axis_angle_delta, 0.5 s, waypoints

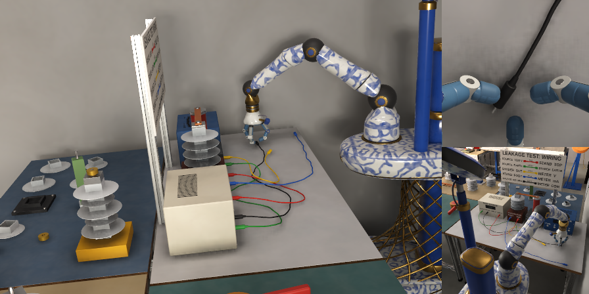R 595 -135 16, -1 0 -100, 96 29 0, 33, tips 0 -25 133, 21 12 133, -21 12 133. Base. Camera 403 2007 787, 15 -93 -34, -99 -13 -9

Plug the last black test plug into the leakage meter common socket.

position: -0.4 0.0 -2.0; rotation: -0.08 0.01 -1.00 0.2; gripper: 3.3; thumb: 0.0 0.0 0.0; index: 0.0 0.0 0.0; middle: 0.0 0.0 0.0
base: 0.0 0.0 0.0
